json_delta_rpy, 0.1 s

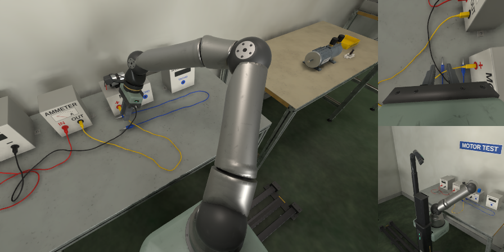R 556 70 936, 0 47 -88, 100 0 0, 28. Base. Camera -2 110 1474, 54 -33 -78, -52 -85 0

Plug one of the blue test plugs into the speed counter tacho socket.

{"base": {"forward": 0.0, "left": -21.4, "turn_left": 0.0}}
